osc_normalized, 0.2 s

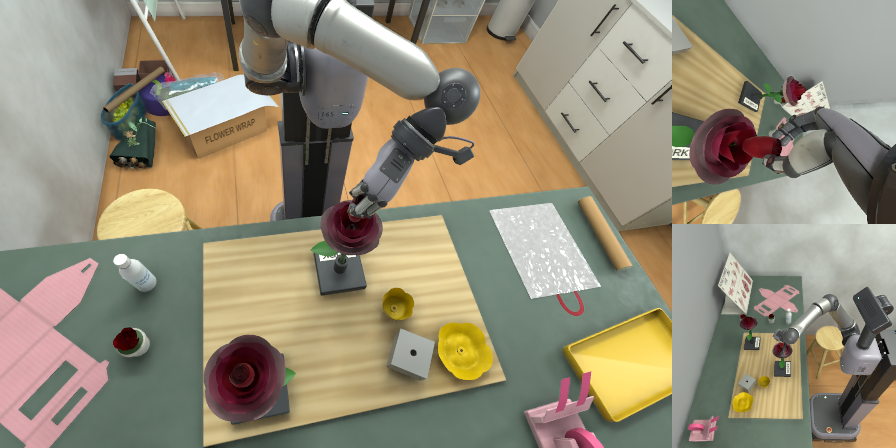R 479 -38 1260, -23 -33 -91, 81 -58 0, 23, tips 13 19 105, 21 54 106, 5 55 105, -8 36 48. Base. Camera 761 -179 1713, -47 18 -86, 18 98 10

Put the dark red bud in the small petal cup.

[-0.004, 0.001, -0.084, 0.000, 0.000, 0.000, 0.81, 0.000, 0.000, 0.000, 0.000, 0.000, 0.000, 0.000, 0.000, 0.000, 0.000, 0.000, 0.000, 0.000, 0.000, 0.000]
